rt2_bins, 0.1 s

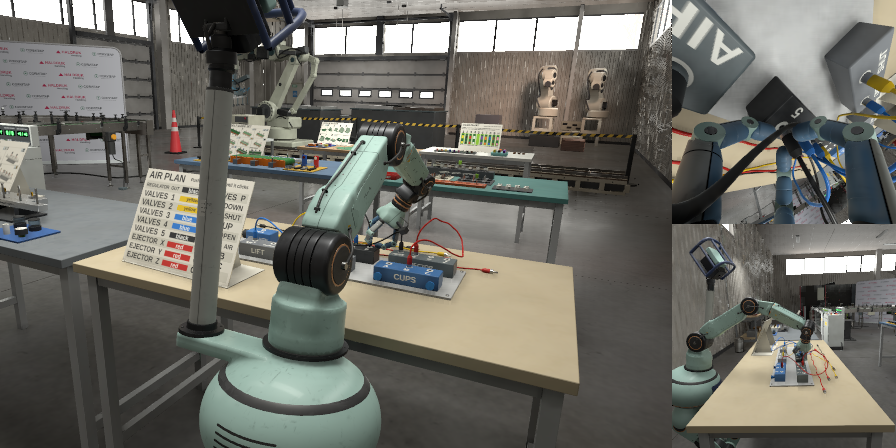R 574 107 65, -13 53 -84, -27 80 54, 22, tips 0 -19 132, 17 9 132, -17 9 133. Base. Camera -805 -393 510, 88 40 -25, 42 -91 3

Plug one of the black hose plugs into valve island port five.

0 128 128 129 112 124 128 206 128 128 128 127 127 128 129 127 128 128 128 128
